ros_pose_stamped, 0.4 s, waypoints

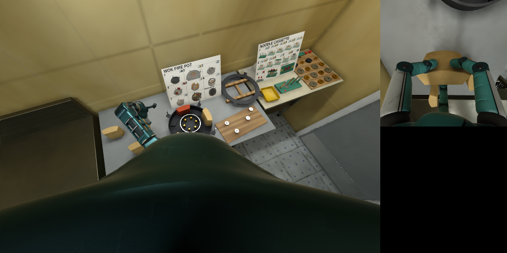R 473 275 159, 0 0 -100, -99 16 0, 40, tips 0 -23 149, 20 12 150, -33 19 152. Base. Camera 91 0 912, 41 -1 -91, -2 -100 0
pose: {position: {x: 0.4734, y: 0.2749, z: 0.1593}, orientation: {x: -0.647, y: 0.763, z: 0.001, w: 0.002}}
gripper: {position: 0.0398}
thumb: {thumb_x: 0.0000, thumb_y: -0.0232, thumb_z: 0.1493}
index: {index_x: 0.0205, index_y: 0.0118, index_z: 0.1496}
middle: {middle_x: -0.0327, middle_y: 0.0189, middle_z: 0.1524}
base: {forward: 0.0000, left: 0.0000, turn_left: 0.000}

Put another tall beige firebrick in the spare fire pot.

pose: {position: {x: 0.4657, y: 0.1797, z: 0.2004}, orientation: {x: -0.572, y: 0.820, z: 0.001, w: 0.003}}
gripper: {position: 0.0251}
thumb: {thumb_x: -0.0010, thumb_y: -0.0082, thumb_z: 0.1420}
index: {index_x: -0.0065, index_y: 0.0068, index_z: 0.1356}
middle: {middle_x: 0.0074, middle_y: -0.0041, middle_z: 0.1274}
